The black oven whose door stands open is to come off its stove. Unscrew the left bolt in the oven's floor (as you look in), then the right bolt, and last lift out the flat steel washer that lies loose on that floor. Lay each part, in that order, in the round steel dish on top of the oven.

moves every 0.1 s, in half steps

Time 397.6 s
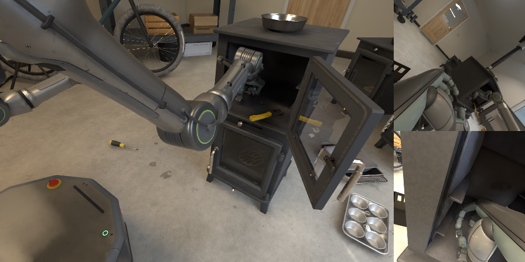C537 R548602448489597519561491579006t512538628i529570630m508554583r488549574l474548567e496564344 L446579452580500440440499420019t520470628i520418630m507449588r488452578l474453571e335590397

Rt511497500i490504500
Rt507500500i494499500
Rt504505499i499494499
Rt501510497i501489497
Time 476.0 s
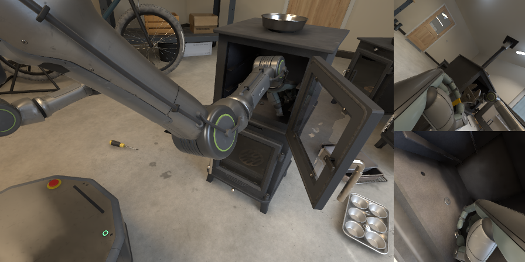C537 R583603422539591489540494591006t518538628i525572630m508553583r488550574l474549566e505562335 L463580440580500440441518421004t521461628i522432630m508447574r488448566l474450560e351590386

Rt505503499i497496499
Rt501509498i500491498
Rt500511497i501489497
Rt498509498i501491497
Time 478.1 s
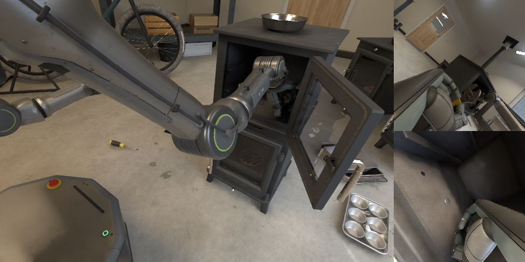C537 R583603422539591489540494591006t523538628i522571630m508553583r488550574l474549566e505562335 L463580440580500440441518421004t521461628i522432630m508447574r488448566l474450560e351590386

Rt500511497i501489497
Rt498510498i501490497
Rt498509497
Ri502491495
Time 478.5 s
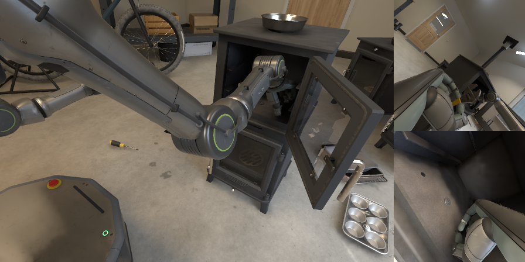C537 R583603422540591489540494591001t522541628i522567631m508553583r488550574l474549566e505562335 L463580440580500440441518421004t521461628i522432630m508447574r488448566l474450560e351590386

Rt498509496i503491495
Rt497510496
Rt496510496i503490495
Rt496511496i502490495
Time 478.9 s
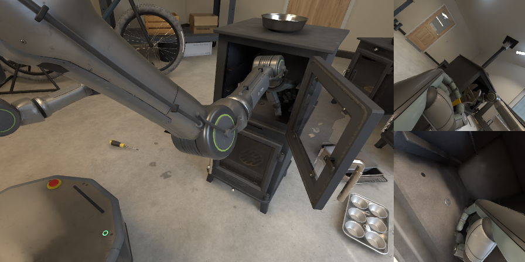C537 R582603423540591489540494591000t519542628i526566631m508553583r488550574l474549566e504562335 L463580440580500440441518421004t521461628i522432630m508447574r488448566l474450560e351590386

Rt497511496
Rt498512496
Rt495503499i502498499
Rt494501499i504500500
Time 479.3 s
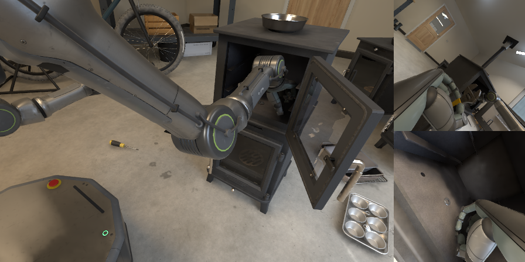C537 R583603422540591489540494591000t514543628i530565630m508553583r488550574l474549566e504562335 L463580440580500440441518421004t521461628i522432630m508447574r488448566l474450560e351590386

Rt494499499i504502500
Rt498498499i502504500
Rt504496500i497506501
Rt510495500i492506501
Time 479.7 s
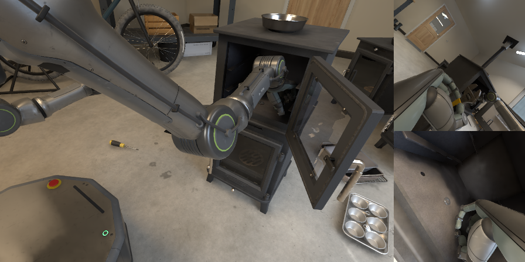C537 R583603422539591489540494591003t513540628i530569630m508553583r488550574l474549566e505562335 L463580440580500440441518421004t521461628i522432630m508447574r488448566l474450560e351590386

Rt512496500i490505501
Rt508499500i493501500
Rt504504499i498495499
Rt501510497i501490497
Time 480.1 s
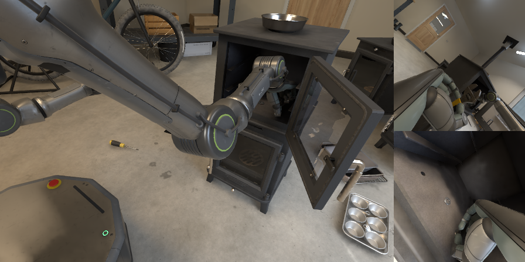C537 R583603422539591489540494591003t523540627i522569630m508553583r488550574l474549566e505562335 L463580440580500440441518421004t521461628i522432630m508447574r488448566l474450560e351590386

Rt501511497i502489497
Rt498509498i501491497
Rt498509497
Rt497509496i502491495
Rt497509496i503491495
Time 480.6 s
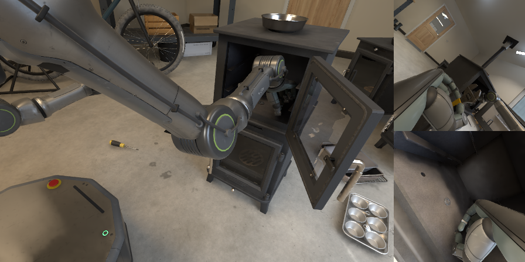C537 R583603422540591489540494591001t522541628i522567631m508553583r488550574l474549566e504562335 L463580440580500440441518421004t521461628i522432630m508447574r488448566l474450560e351590386

Rt496510496i503491495
Ri503490495
Rt497511496
Ri501490495
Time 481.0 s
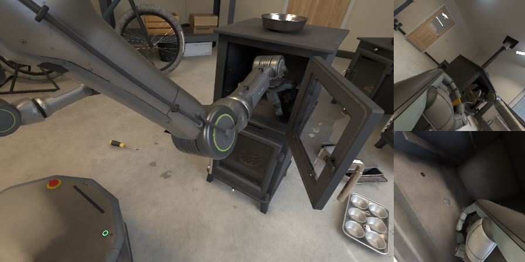C537 R583603422540591489540494591000t517542628i528565631m508553583r488550574l474549566e504562335 L463580440580500440441518421004t521461628i522432630m508447574r488448566l474450560e351590386

Rt499512496
Rt495502499i502500499
Rt493499499i503504500
Rt495498499
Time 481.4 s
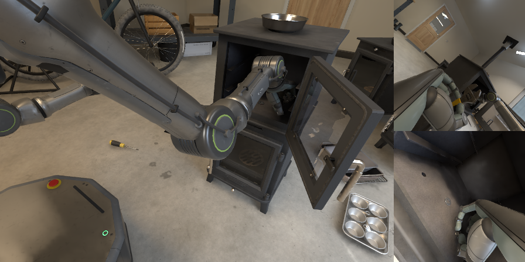C537 R583603422540591489540494591000t512544628i531564629m508553583r488550574l474549566e504562335 L463580440580500440441518421004t521461628i522432630m508447574r488448566l474450560e351590386

Rt501496500i500506501
Rt508495500i494506501
Rt512496500i490506501
Rt510498500i491502501
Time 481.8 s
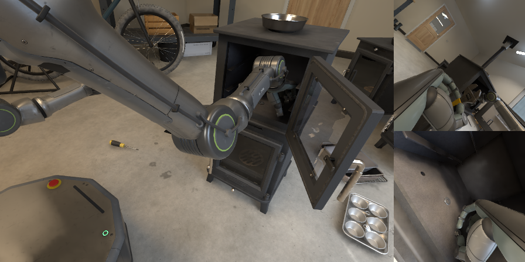C537 R583603422539591489540494591006t518538627i526571630m508553583r488550574l474549566e505562335 L463580440580500440441518421004t521461628i522432630m508447574r488448566l474450560e351590386

Rt506502499i496497499
Rt502507498i500492498
Rt500511497i501489496
Rt498509498i501491497
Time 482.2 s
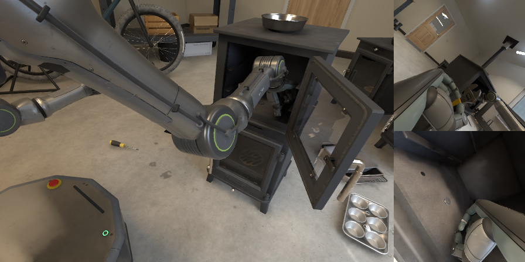C537 R583603422539591489540494591001t523541627i522568630m508553583r488550574l474549566e505562335 L463580440580500440441518421004t521461628i522432630m508447574r488448566l474450560e351590386

hold
Rt497509497i502491496
Rt497509496i503491495
Rt496510496
Ri503490495
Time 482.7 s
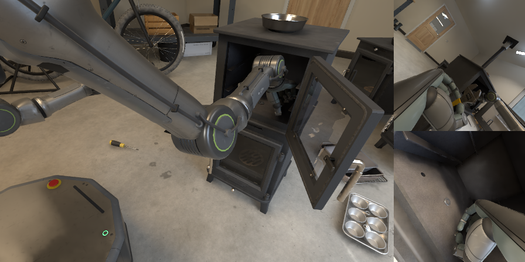C537 R583603422540591489540494591000t520542628i524567631m508553583r488550574l474549566e504562335 L463580440580500440441518421004t521461628i522432630m508447574r488448566l474450560e351590386

Rt497511496
Ri501490496
Rt499512496
Rt495503499i503498499
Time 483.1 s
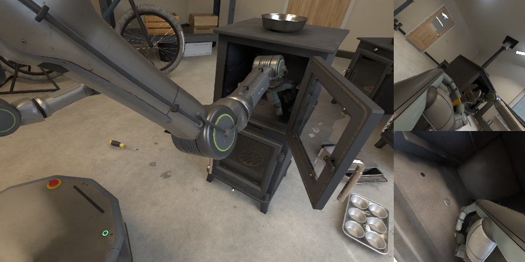C537 R583603423540591489540494591000t516542628i529565631m508553583r488550574l474549566e504562335 L463580440580500440441518421004t521461628i522432630m508447574r488448566l474450560e351590386

Rt494501499i504501499
Rt494499499i504503499
Rt499497499i501505500
Rt505495500i496506501
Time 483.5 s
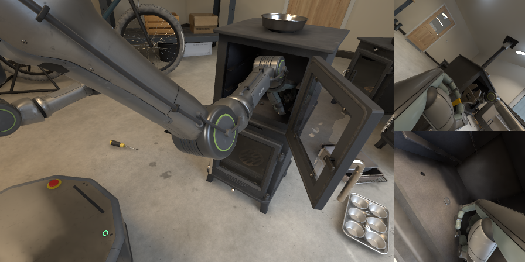C537 R583603422539591489540494591000t510542628i532566629m508553583r488550574l474549566e505562335 L463580440580500440441518421004t521461628i522432630m508447574r488448566l474450560e351590386

Rt510496500i491506501
Rt511497500i490504501
Rt508500500i494500500
Rt503505499i498494499
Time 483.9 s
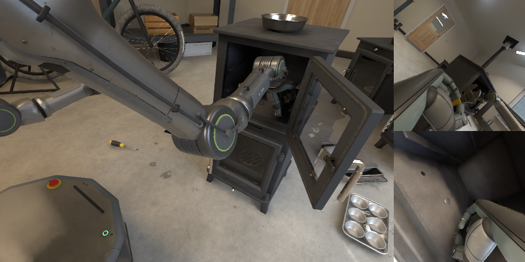C537 R583603422539591489540494591007t522538628i522572630m508553583r488550574l474549566e505562335 L463580440580500440441518421004t521461628i522432630m508447574r488448566l474450560e351590386

Rt501510497i501489497
Rt500511497i501489497
Rt498509497
Ri502491496
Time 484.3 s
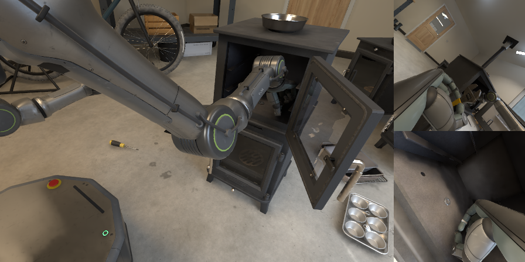C537 R583603422540591489540494591001t522541628i522567631m508553583r488550574l474549566e505562335 L463580440580500440441518421004t521461628i522432630m508447574r488448566l474450560e351590386

Rt497509496
Rt497510496i503491495
Rt496510496i503490495
Rt497510496i503490495
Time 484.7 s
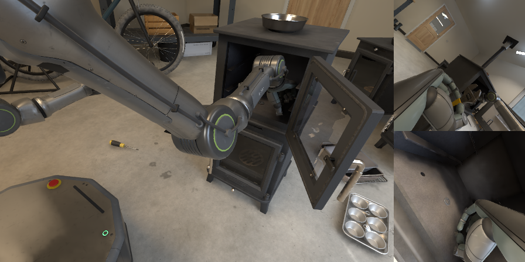C537 R583603422540591489540494591000t518542628i525566631m508553583r488550574l474549566e505562335 L463580440580500440441518421004t521461628i522432630m508447574r488448566l474450560e351590386

Rt498511496i502490495
hold
Ri499491495
Rt495501499i503500499
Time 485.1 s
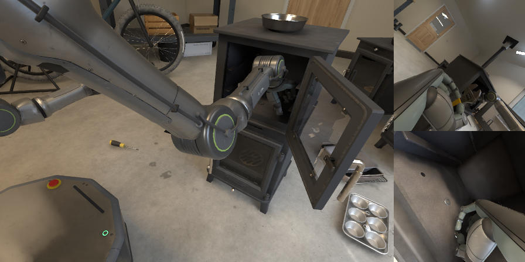C537 R583603422539591489540494591000t516543628i530564630m508553583r488550574l474549566e504562335 L463580440580500440441518421004t521461628i522432630m508447574r488448566l474450560e351590386

Rt493499499i504503500
Ri503504500
Rt501496500i498506501
Rt509496500i493506501
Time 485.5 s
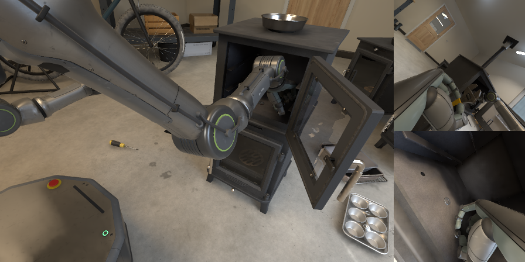C537 R583603422539591489540494591002t512540628i531568630m508553583r488550574l474549566e505562335 L463580440580500440441518421004t521461628i522432630m508447574r488448566l474450560e351590386

Rt512496500i489505501
Rt510498500i492502500
Rt505503499i497496499
Rt502508498i501491498
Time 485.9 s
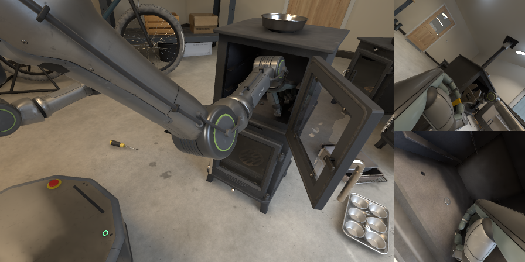C537 R583603422539591489540494591004t523540627i522569630m508553583r488550574l474549566e505562335 L463580440580500440441518421004t521461628i522432630m508447574r488448566l474450560e351590386

Rt500511497i502489497
Rt498509498i501491497
hold
Rt497509496i502491495
Rt497509496i503491495
